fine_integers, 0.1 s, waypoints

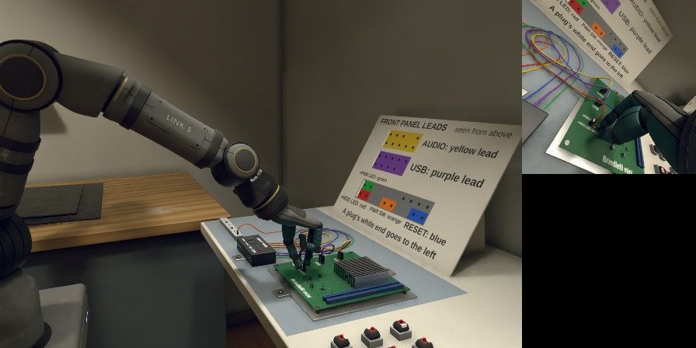R 555 -53 813, 7 -2 -100, 97 -21 8, 1, tips 10 27 105, 14 43 106, 6 37 53. Base. Camera 256 -660 1108, 33 92 -20, 94 -34 -2
55456,-5311,81311,24018,19305,712,68,966,2707,10516,1432,4334,10561,558,3736,5319,0,0,0

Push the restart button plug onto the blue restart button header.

55415,-5235,81901,23190,18731,-537,0,1037,2679,10514,1448,4222,10533,554,3734,5402,2,0,-1
